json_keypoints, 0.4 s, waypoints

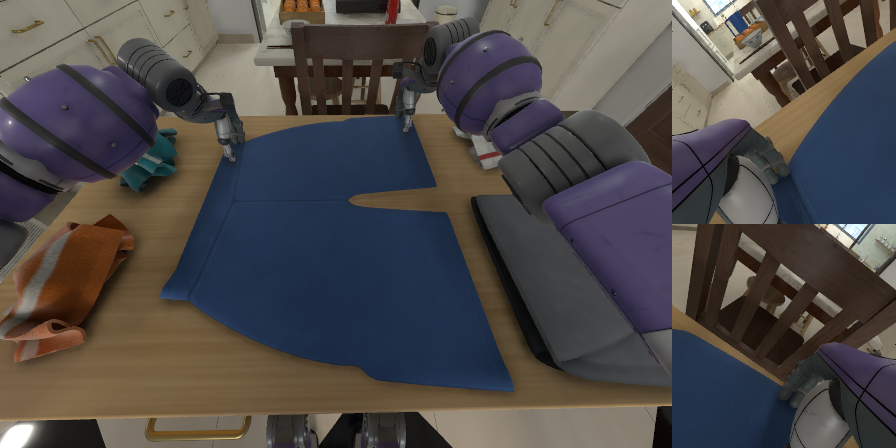R 786 -177 776, 0 0 -100, 100 2 0, 54, tips 15 12 124, 21 81 125, 4 81 125, -12 81 122. L 670 235 777, 1 0 -100, -100 -2 -1, 53, tips 15 -12 124, 21 -81 125, 4 -81 125, -12 -82 122. Base. Head 0 54. Camera 204 0 1118, 58 0 -81, 0 -100 0
{"right": {"points": [785.5, -177.0, 895.7, 748.7, -178.1, 775.6, 822.7, -176.7, 775.7], "thumb": [15.2, 12.0, 124.1], "index": [20.9, 80.9, 125.4], "middle": [4.2, 81.1, 125.0], "ring": [-12.3, 81.4, 121.6]}, "left": {"points": [669.0, 235.3, 896.5, 633.1, 234.1, 776.3, 706.4, 235.9, 776.7], "thumb": [15.0, -12.5, 124.2], "index": [20.8, -80.7, 125.4], "middle": [4.2, -80.7, 125.2], "ring": [-12.3, -81.5, 121.5]}, "base": [0.0, 0.0, 0.000], "head": [0.000, 0.951]}

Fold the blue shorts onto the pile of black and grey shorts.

{"right": {"points": [781.6, -177.4, 890.7, 771.0, -177.9, 770.8, 791.0, -177.6, 770.7], "thumb": [19.2, 60.6, 108.1], "index": [19.8, 52.2, 119.2], "middle": [4.2, 64.7, 121.7], "ring": [-12.2, 72.1, 121.6]}, "left": {"points": [665.9, 234.7, 891.6, 656.0, 234.3, 771.6, 676.0, 234.8, 771.6], "thumb": [19.2, -59.8, 109.2], "index": [20.8, -52.8, 119.4], "middle": [4.2, -65.0, 122.0], "ring": [-12.3, -72.1, 121.6]}, "base": [-0.1, 0.1, 0.000]}
